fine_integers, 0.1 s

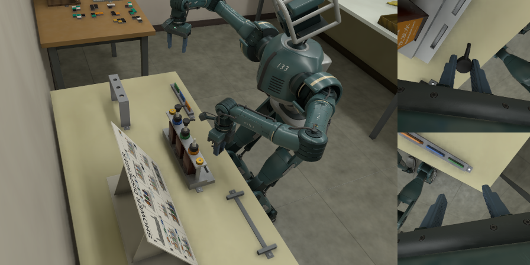R 400 -351 231, 0 0 -100, 67 -74 0, 63. L 419 177 84, -1 1 -100, -90 -43 0, 25. Base. Camera 908 898 995, -34 -63 -69, -91 40 9
39954,-35065,23051,29315,11240,15,6284,41859,17683,8410,-26559,16745,121,2452,0,0,0

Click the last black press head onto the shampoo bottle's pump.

39951,-35042,23091,29315,11241,19,6283,43338,17780,10934,-23667,20628,82,0,7,1,1
